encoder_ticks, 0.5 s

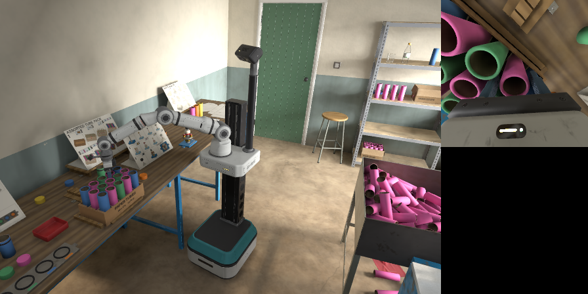R joints 35 62 53 0 65 2, 654 -411 150, 0 0 -100, -60 -80 0, 66. Torso joints 590. Base. Camera 1540 912 1057, -77 -47 -43, -53 85 1
2443,2753,2650,2049,2790,2071,66,590,0,0,2048

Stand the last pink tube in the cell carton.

2443,2736,2643,2049,2814,2072,66,590,0,0,2048
